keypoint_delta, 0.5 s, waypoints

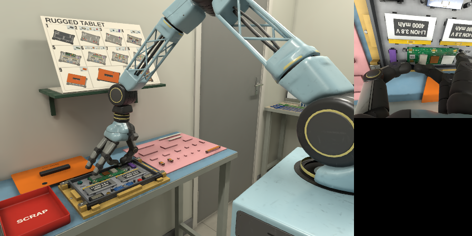R -232 417 881, -11 99 -4, -73 -10 -67, 6, tips 0 -16 158, 30 111 168, 0 13 160, -30 111 168. Base. Camera 461, 0 25 97, 100 0 0

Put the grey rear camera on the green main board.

R501512500495500497503501505t500504498i500500500m500493497r500499500 B499500500
